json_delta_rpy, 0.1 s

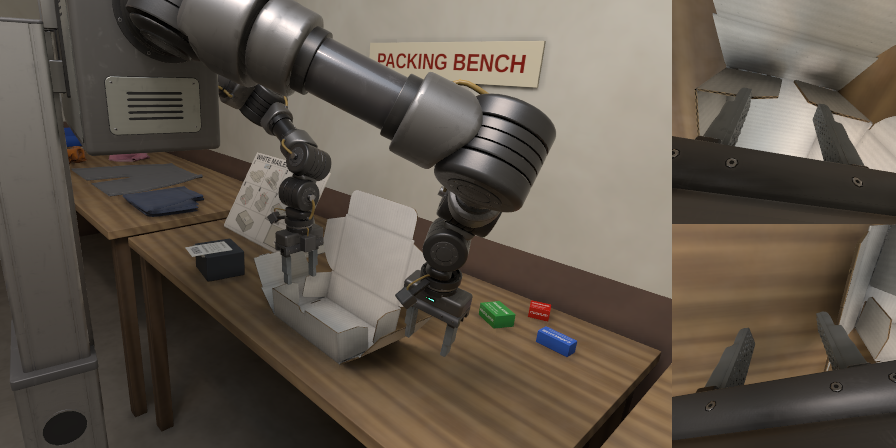R 468 -299 111, 8 17 -98, -35 93 14, 64. L 416 102 89, 3 0 -100, 99 12 3, 63. Base. Camera -99 -848 583, 52 80 -32, 85 -53 4

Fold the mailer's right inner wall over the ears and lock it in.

{"right": {"position": {"x": -1.0, "y": 9.0, "z": -2.4}, "rotation": {"roll": 1.0, "pitch": -0.1, "yaw": -0.6}}, "left": {"grip": 0.57}}
